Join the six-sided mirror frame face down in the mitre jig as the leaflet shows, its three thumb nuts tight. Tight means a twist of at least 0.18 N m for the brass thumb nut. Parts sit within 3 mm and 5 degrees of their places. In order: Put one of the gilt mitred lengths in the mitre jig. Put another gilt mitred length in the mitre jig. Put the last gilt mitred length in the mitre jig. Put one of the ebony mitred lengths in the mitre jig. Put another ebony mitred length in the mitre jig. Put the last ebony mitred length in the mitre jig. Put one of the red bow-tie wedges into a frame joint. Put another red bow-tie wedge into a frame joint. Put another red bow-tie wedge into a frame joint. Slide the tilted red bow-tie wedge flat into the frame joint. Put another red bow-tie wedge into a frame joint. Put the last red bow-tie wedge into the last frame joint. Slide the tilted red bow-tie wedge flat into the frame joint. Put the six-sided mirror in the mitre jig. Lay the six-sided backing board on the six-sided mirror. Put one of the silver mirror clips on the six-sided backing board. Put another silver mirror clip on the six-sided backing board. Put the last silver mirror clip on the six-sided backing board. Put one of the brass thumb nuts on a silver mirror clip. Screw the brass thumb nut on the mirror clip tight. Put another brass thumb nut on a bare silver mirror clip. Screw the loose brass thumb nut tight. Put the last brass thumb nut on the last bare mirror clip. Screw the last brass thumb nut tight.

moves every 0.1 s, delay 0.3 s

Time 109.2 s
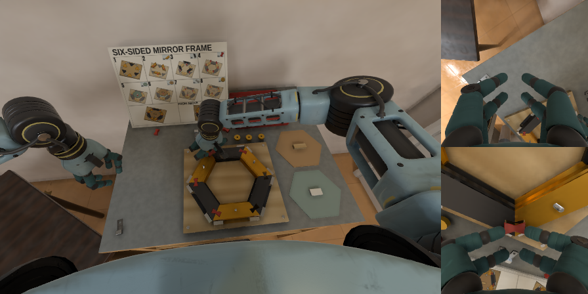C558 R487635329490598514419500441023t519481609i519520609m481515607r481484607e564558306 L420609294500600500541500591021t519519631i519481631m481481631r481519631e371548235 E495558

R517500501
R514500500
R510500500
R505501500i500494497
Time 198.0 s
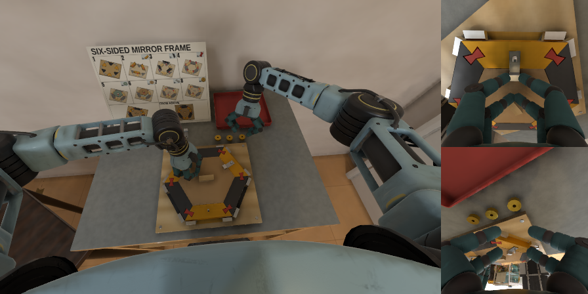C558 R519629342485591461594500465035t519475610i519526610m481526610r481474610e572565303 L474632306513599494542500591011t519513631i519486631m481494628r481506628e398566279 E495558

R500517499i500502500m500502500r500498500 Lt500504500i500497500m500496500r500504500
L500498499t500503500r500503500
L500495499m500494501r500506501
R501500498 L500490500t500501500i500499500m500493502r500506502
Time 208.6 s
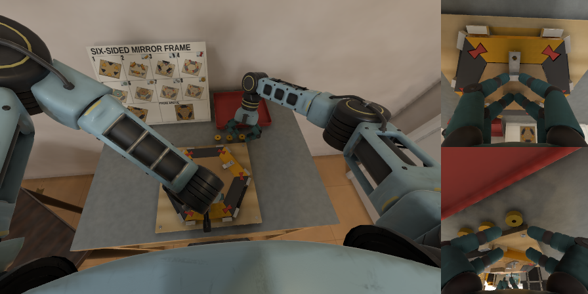C558 R519638342485591461594500465032t519476609i519524609m481524609r481476609e568568302 L488627286497596526401500489012t519513631i519485631m481492629r481507628e431530294 E495558

L499508499
L499508498
L500506499
L500503499
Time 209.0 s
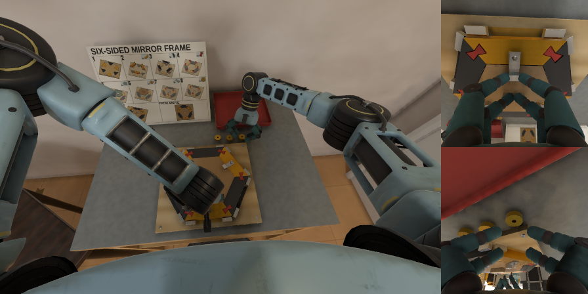C558 R519638342485591461594500465032t519476609i519524609m481524609r481476609e568568302 L488629286497596526401500489012t519513631i519485631m481492629r481507628e432531294 E495558

hold
hold
hold
hold
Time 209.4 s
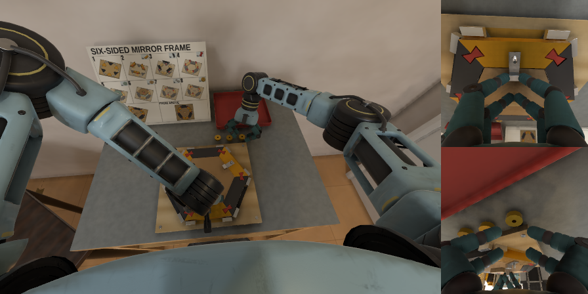C558 R519638342485591461594500465032t519476609i519524609m481524609r481476609e568568302 L488631286497596526401500489012t519513631i519485631m481492629r481507628e433533295 E495558

L499500499
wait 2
R500503499 Lt500498499i500504499m500501500r500499500
R500506499500499500500 Lt500501500i500501500m500499500r500499500
R500509499 L499499499t500502500i500498500m500498500r500502500
R500510499 Lt500504500i500496500m500496500r500505500
R499510499 Lt500504500i500496500m500496500
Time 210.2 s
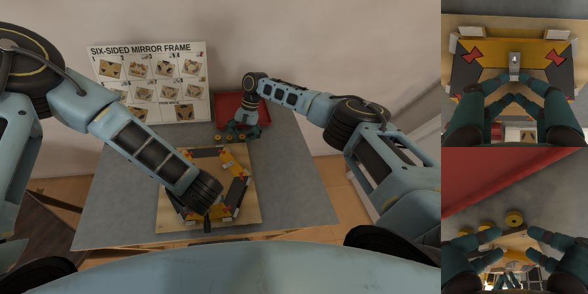C558 R519638342485591461594500465032t519476609i519524609m481524609r481476609e568568302 L487631286497596526401500489012t519513631i519485631m481492629r481507628e433533295 E495558

R500508499t500505500i500495500m500495500r500505500 L500498499t500503500m500496500r500505500
R500505499 L500495499i500499500m500495501r500506501
R500503499t500505500i500495500 L499490499m500494502r500506502
Rt500504500i500495500m500495500r500505500 L493483501500497499500r500506502
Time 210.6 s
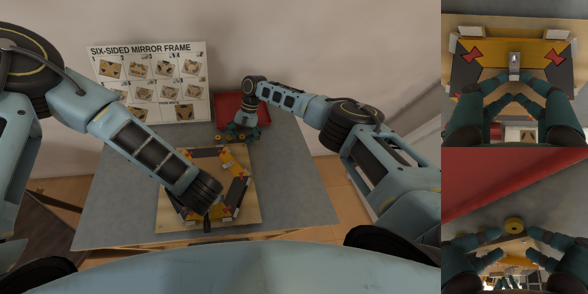C558 R519642342485591460594500466032t519476609i519524609m481524609r481476609e566570302 L487631286497596526401500489019t519517631i519482631m481489629r481510629e433533295 E495558

Rt500501499i500498499m500498499r500502499 L483477505499492497500t500495500i500505500m500501502r500499502
Rt500502498i500496498m500497498r500503498 L465479511498483495500
R499500498t500504498i500494497m500495497r500505497 L448483517496475494500i500505500m500504500
Rt500504498 L437486518495468493500t500496500i500505500m500504500r500496500
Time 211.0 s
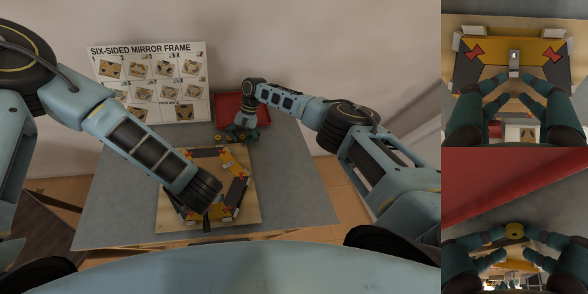C558 R519643343485591460594500466022t519481609i519519609m481519609r481481609e565570302 L487628286497596526401500488022t519518631i519481631m481484630r481516630e431530294 E495558

R499497498t500504498i500494497m500496498r500504498 L433486517494463492500t500497499i500505498m500505498r500495498
R500486498t500505498i500493497m500497499r500503499 L433485513494457491500t500498500i500502500m500502500r500498500e417516442
R500473498500499501500t500504498i500494497m500499500r500501500 L433483509493451491500t500498499i500504498m500504498r500495498e419535431
R498463493503490505500t500502500i500497499m500502502r500498502 L431483504492447492500t500501501i500498501m500499501r500501501e430540424
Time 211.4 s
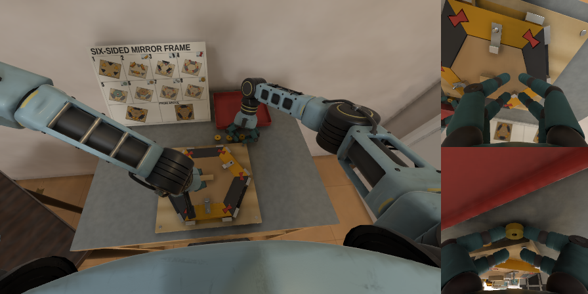C558 R519644342485591460594500466019t519482608i519518608m481515606r481485606e566570302 L472622291497598522407506464011t519513631i519486631m481487631r481513631e410526286 E495558

R494460486507479510500 L429483501491445494500t500498499i500504499m500504499r500496499
R490467478512464516500 L430484498491447496500t500501501i500499501m500498501r500502501
R487479472515453520500 L434484496492451498500
R485490468518446522500t500503498i500495497m500499499r500500499e525499492 L444487496493460499500
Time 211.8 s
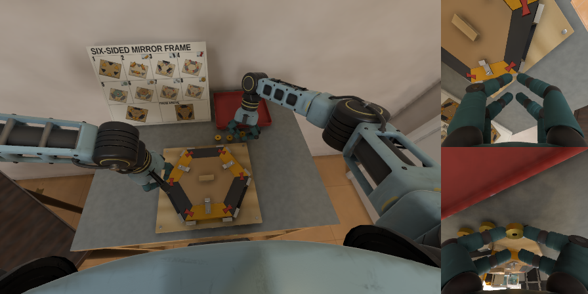C558 R519637342485591461595502468019t519483608i519518609m481513606r481487606e570568302 L450616295500599513440510421005t519511630i519489630m481490630r481510630e382534264 E495558

R485496467519443522500t500504498i500494497m500498499r500502499e523501491 L456490496495470500500
R485499466519442521500e519501492 L473494497496482501500
R484499466520441519500 L487497498498491501500
R484499466521441517500
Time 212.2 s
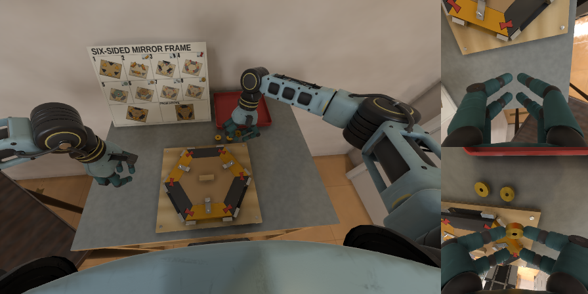C558 R514628334484594469596523518020t519482609i519518609m481515607r481485607e580565300 L427611295501600503494503400007t519512631i519489631m481489631r481511631e372542241 E495558

R484500467521441516500
R484499466522441514500i500495498m500501501r500499501
R484500466522441512500t500503499e506500497
R484499466523441510500e504498499
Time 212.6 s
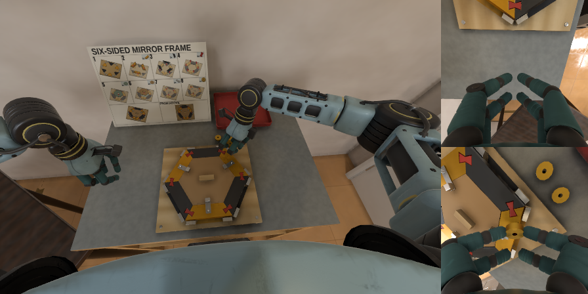C558 R509628323480596480554528580019t519483609i519518609m481513607r481487607e586566297 L420610294501600500510500400007t519512631i519489631m481488631r481511631e371545235 E495558

R484499467523441509500i500496497e501498500
R484499467524441507500i500496498m500501500r500499500e499498501
R484500467525441506500t500502499e496497503
R484499467525441504500
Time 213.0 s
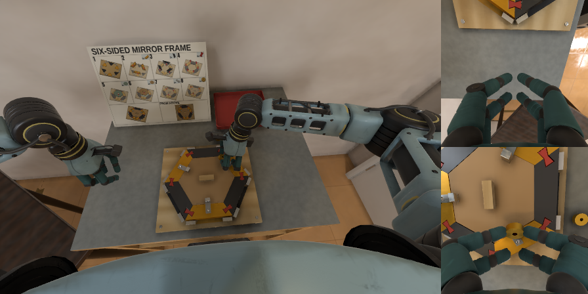C558 R503628313476597490485506599019t519483609i519518609m481514607r481486607e589566296 L420609294500600500510500400007t519512631i519489631m481488631r481511631e371545235 E495558

R484499466526441502500
R484499466526442500500
R484500467527442498500
R484500467527443496500e474491513
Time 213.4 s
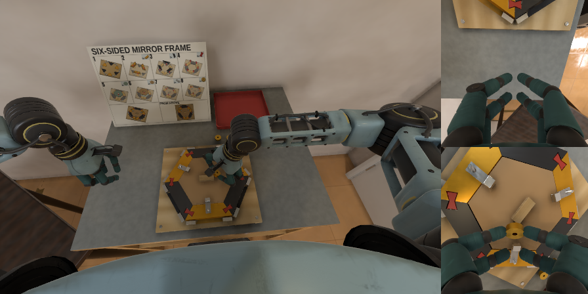C558 R497628302472596501426478563020t519483609i519519609m481514607r481486607e588565297 L420609294500600500510500400007t519512631i519489631m481488631r481511631e371545236 E495558

R484499467527443495500e469485515
R485499467527444494500
R486500469527447493500
R489502474523456493500
